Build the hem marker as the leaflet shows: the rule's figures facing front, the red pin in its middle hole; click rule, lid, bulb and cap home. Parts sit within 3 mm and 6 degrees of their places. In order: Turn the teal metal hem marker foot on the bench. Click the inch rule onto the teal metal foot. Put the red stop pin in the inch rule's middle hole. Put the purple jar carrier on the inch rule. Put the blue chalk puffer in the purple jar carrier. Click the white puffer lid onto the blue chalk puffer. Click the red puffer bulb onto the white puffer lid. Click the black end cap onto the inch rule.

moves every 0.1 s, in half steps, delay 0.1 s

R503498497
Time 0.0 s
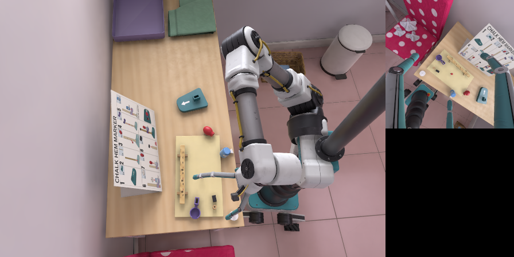C568 R519733295456590500479489597175t500404700i583548700m417548700e534664382

R503496497
R504488498e493500502
R504478498e493494502
R505466497e494486500
R505456497e497476500
R503446497502500501500e500468500
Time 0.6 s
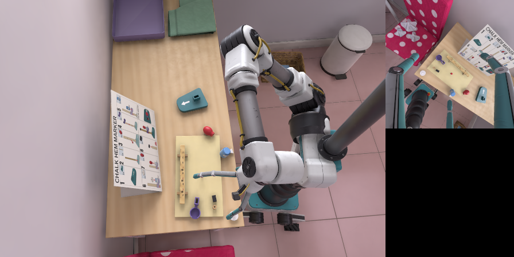C568 R519729295456590500479490597175t500404700i583548700m417548700e533662382

R503436497e503462503
R503438497e503462503
R503442497e502462504
R501444498e503460505
R501448498e503458505
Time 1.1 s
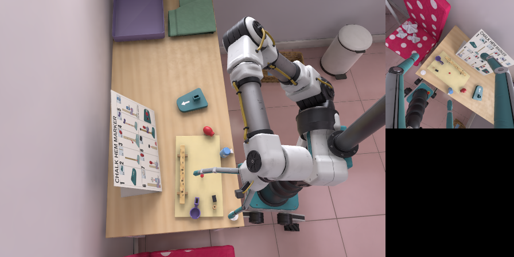C568 R520717295456590500479489597175t500404700i583548700m417548700e534655382

R501448498e503458505
R503450497e502458504
R501450496e502458504
R501450496e500458503
R500448497e500456503
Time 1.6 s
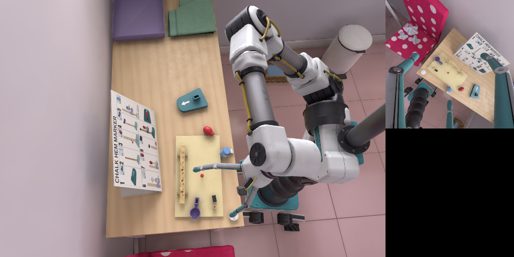C568 R519706295456590500479489597175t500404700i583548700m417548700e535645382

R501444498e499454504
R501442498e499452504
R503440497e499452504
R503444497e499454504
R503448497e497456503
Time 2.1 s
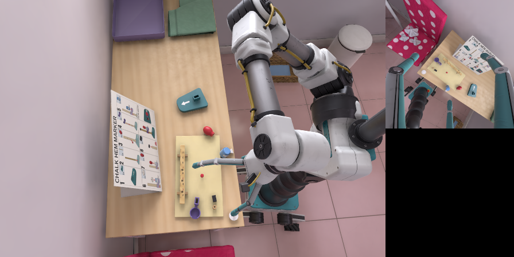C568 R519694295456590500479489597175t500404700i583548700m417548700e535635382

R500448497500500500500e497456503
R500448497e497456503
R501448496e497456503
R503448497e497456503
R503448497e496456502
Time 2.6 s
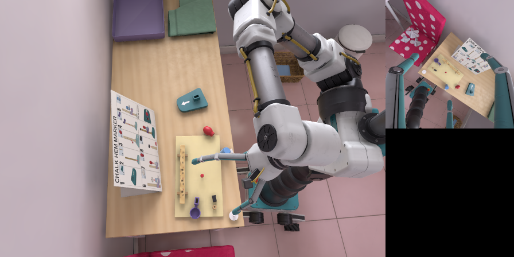C568 R519684295456590500479489597175t500404700i583548700m417548700e535626382

R503446497e495456503
R503448497e493456502
R503444497e493454502
R503444497e493454502
R503446497e493454502
